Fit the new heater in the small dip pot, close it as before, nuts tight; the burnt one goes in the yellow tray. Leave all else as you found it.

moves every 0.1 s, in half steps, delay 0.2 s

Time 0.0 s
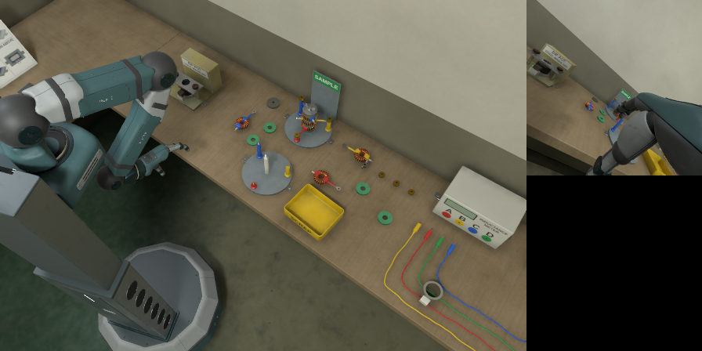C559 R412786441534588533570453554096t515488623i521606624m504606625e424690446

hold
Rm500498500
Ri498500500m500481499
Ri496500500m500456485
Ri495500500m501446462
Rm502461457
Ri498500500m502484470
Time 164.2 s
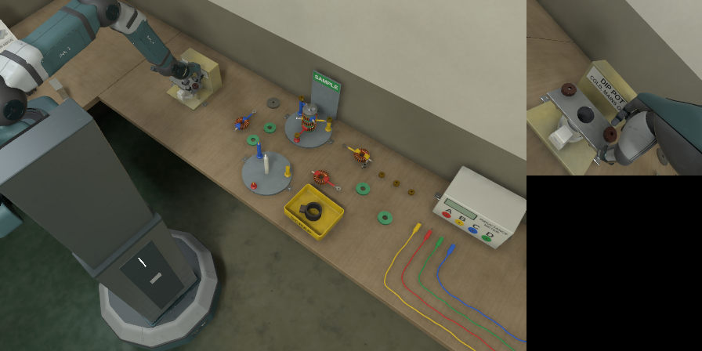C559 R421798537500600500553500585027t515518624i515575625m506544574e389665479

R493500450500504500500
R487502458
R479502476i501494500
R474500493500496500500i502493500
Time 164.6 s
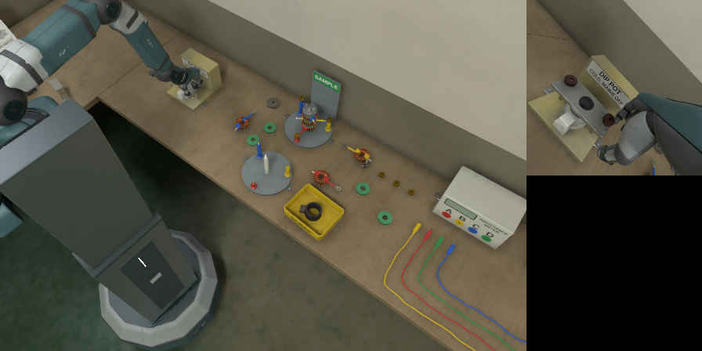C559 R420798529500600500555500583029t515518624i514581625m506543574e391662478

R470500508500494500500i502494500
R470502523500492500500i502496500
R475502531i502500501
R486502533498494501500i501505501
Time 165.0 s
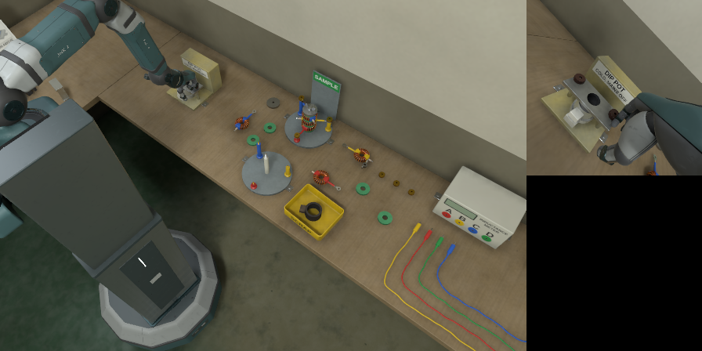C559 R414798529500600500552499585023t515518624i515568624m507543574e389661479

R500500532i500508501
R510500525i500509501
R517500515500502500500i499508501
R522500504
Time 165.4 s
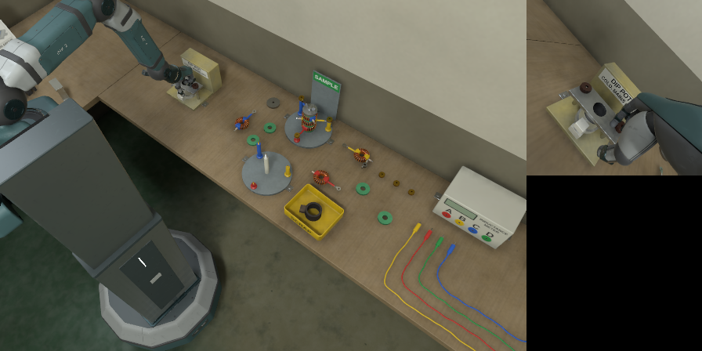C559 R414798534500600499551500586026t515518624i517574626m507544574e387663481

R527500494502504499500i498505500
R527500482502506499500
R523500473500506500500
R513500469498506501500i499495499
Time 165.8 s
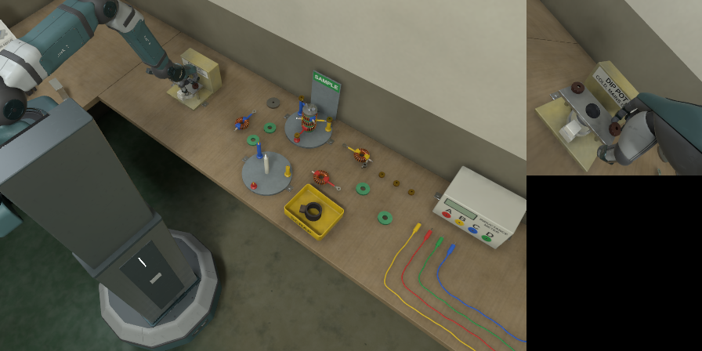C559 R419798534501600500553500585030t515518624i516582626m507544574e389663479

R502502470i499492499
R489502476i500492500
R481500486500498500500i501492500
R474500498500496500500i502493500
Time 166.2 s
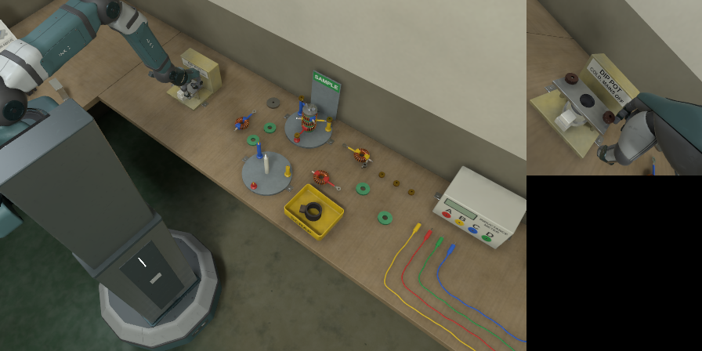C559 R420798528500600500555500583029t515518624i513579625m507544574e391662478

R471500507500494500500i502494500
R470500520500492500500i502497500
R475502531
R487502535500494500500i501504501
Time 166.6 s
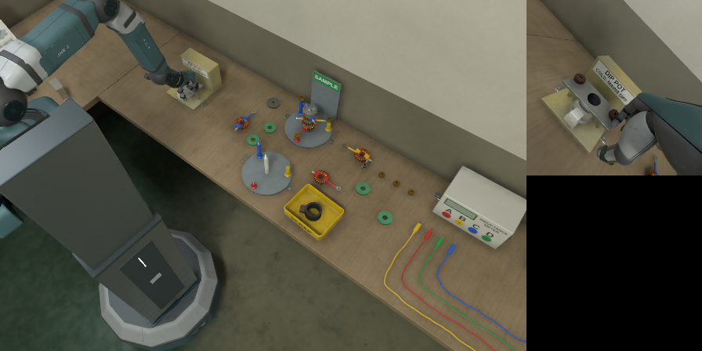C559 R415798528500600500553500585023t515518624i515569625m507543574e389661479

R498502530i500507501
R511500524i500508501
R517500515500502500500i499508500
R524500503500504500500i499506500
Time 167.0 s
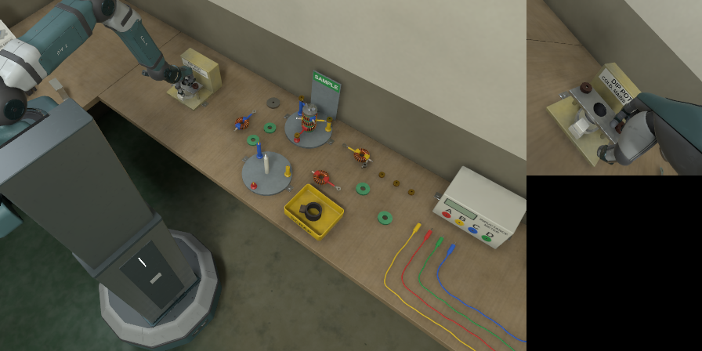C559 R415798535500600500551500586025t515518624i516573625m507544574e387663481

R526500492500506500500
R525500481500506500500i498503500
R520500472500506500500i498499500
R512500468500506500500i498495500
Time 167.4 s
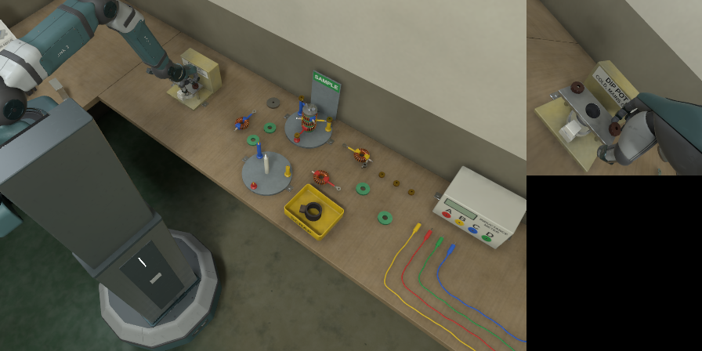C559 R419798534500600500553500585030t515518624i516582626m507544574e389663479

R502500470i499492500
R489500476i500492500
R483500485500498500500i501492500
R474500498500496500500i502493499
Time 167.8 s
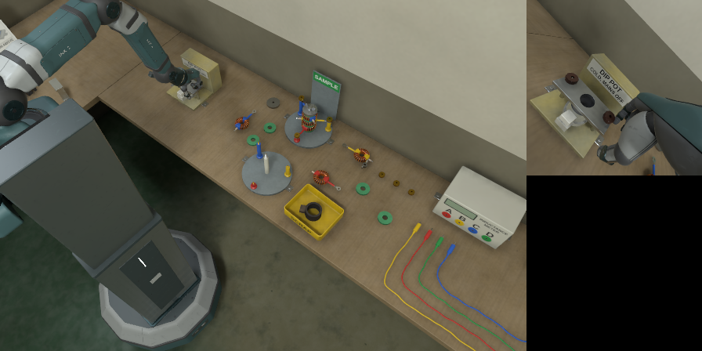C559 R420798528500600500555500583029t515518624i513579626m507543574e391662478

R470500508500494500500
R470502520500492500500i502497500
R477502530500492500500
R488502532i501505501
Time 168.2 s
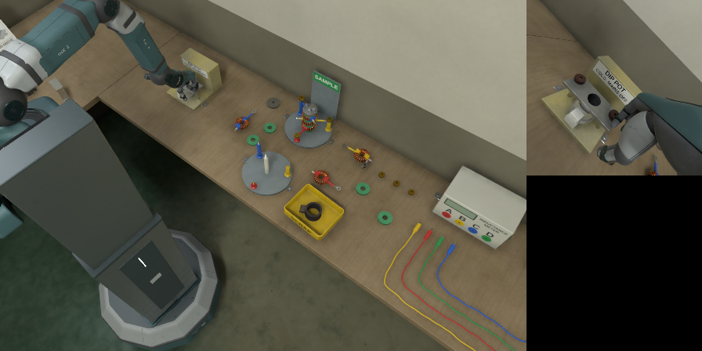C559 R414798529500600500552500585023t515518624i515568624m507543574e389661479

R498500530500496500500i500508501
R511500524500498500500i500509501
R517500515500502500500i499509501
R524500503500504500500
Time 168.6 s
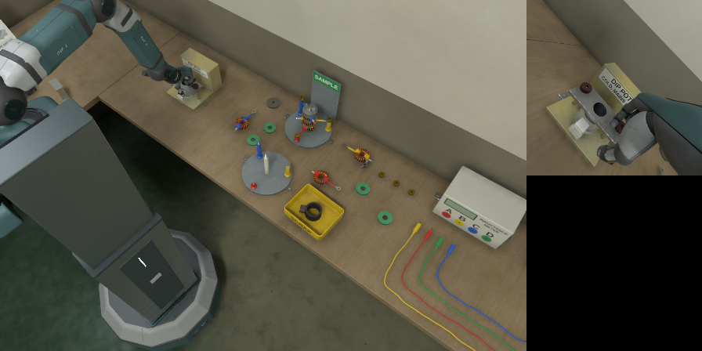C559 R414798534500600500551500586025t515518624i516573625m507544574e387663481

R526500492500504500500i498505500
R527500482500506500500i498502500
R521500474500506500500i498498500
R510500469500506500500i499495500
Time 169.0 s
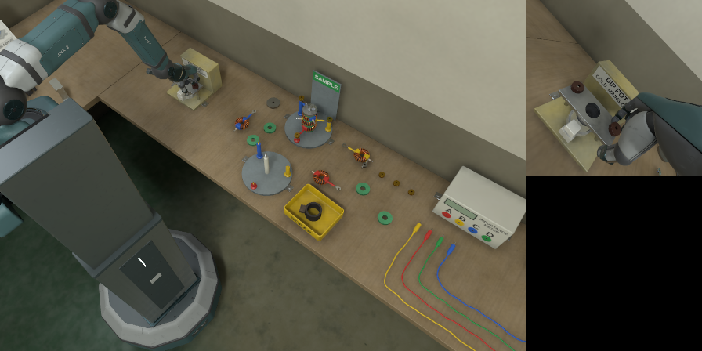C559 R419798534500600500553500585030t515518624i516582626m507544574e389664479

R502500470i499493500
R498500479i500492499
Ri501491499
hold
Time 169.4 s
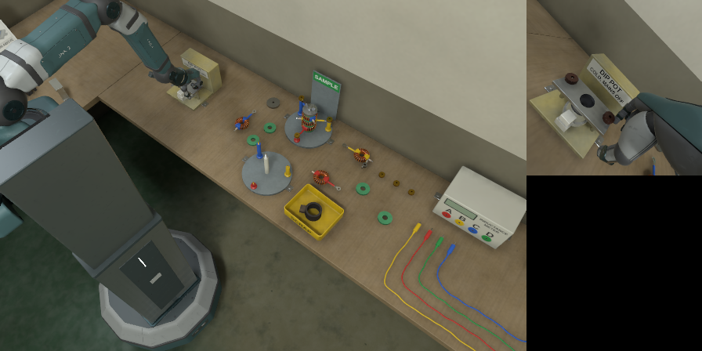C559 R420798529500600500555500583028t515518624i514578626m507543574e391662478

R498500501i501496500
R497500499
R489500495i502497500
R483500492500498500500
R474500498500496500500i502498500
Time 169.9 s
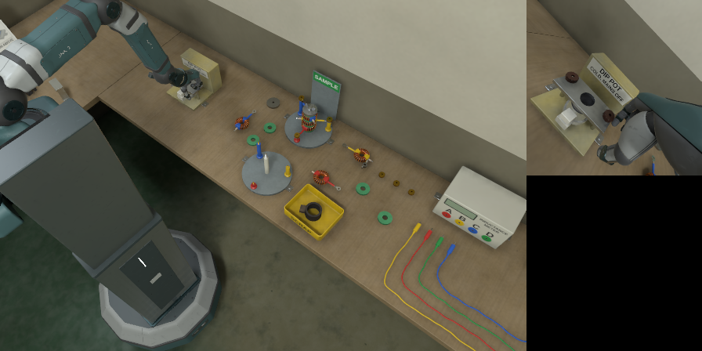C559 R420798528500600500555500583026t515518624i514575625m507543574e391662478

R472500509500494500500
R473500521500494500500i501502501
R478500529500494500500i500504501
R490502531500494500500i500507501
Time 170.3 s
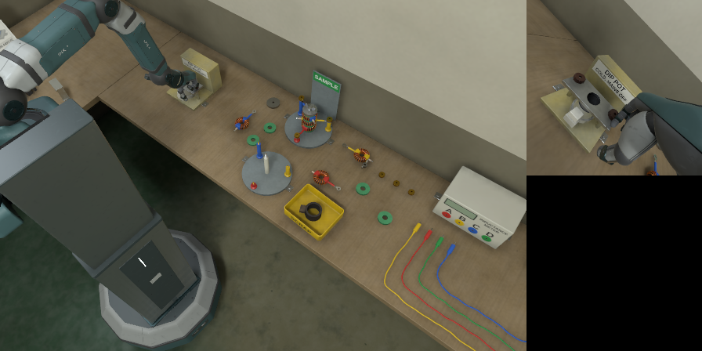C559 R416798528500600500553500585024t515518624i516570625m507544574e389662479

R500502532i499509501
R510500525i499510501
R518500517500502500500i499510500
R524500503500504500500i499507500
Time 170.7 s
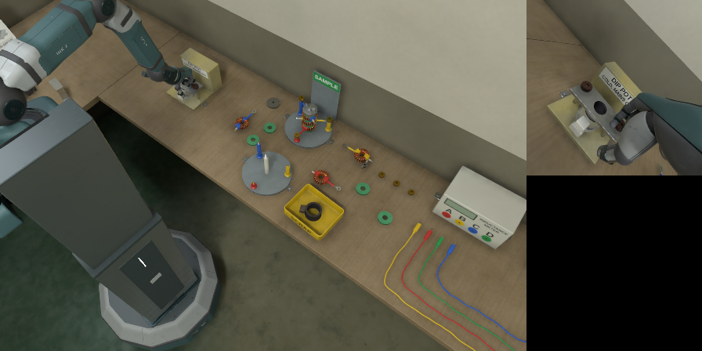C559 R414798534500600500551500586025t515518624i516573626m507544574e387663481

R526500492500506500500
R524498482500506500500i499500500
R519500475500506500500i499497500
R512500471i499494500
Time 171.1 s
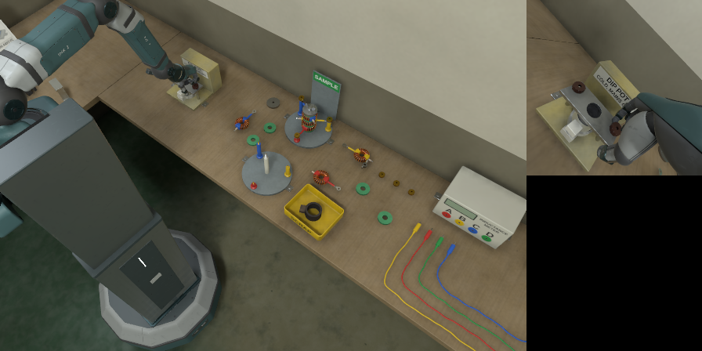C559 R419798534500600500553500585030t515518624i515583626m507544574e389664479

R503500472500504500500i499492500
R498500482i500491499
R497500492i501492499
Ri502494499
